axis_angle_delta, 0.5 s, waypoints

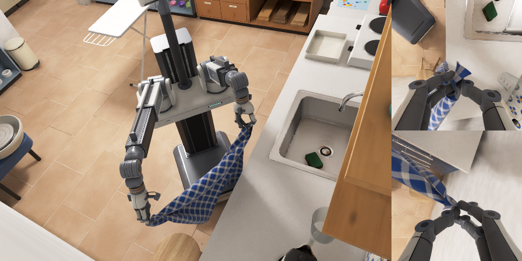R 778 -353 1208, 41 -11 -91, 85 -32 42, 0, tips 0 -2 145, 12 9 148, -12 -4 145. L 510 179 1208, 23 1 -97, 69 70 17, 0, tips 0 4 144, 12 -10 145, -12 -8 146. Camera 1329 -107 2336, -62 4 -78, 28 94 -17

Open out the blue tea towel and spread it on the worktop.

right position: 9.7 14.6 -5.1; rotation: 0.30 -0.95 0.07 16.4; thumb: 0.0 2.8 -1.9; index: 0.0 -2.8 -1.5; middle: 0.0 -1.8 -1.2
left position: 12.0 12.3 -0.5; rotation: 0.99 0.08 0.14 2.6; thumb: 0.0 -2.7 -1.8; index: 0.0 2.0 -1.0; middle: 0.0 2.2 -1.2
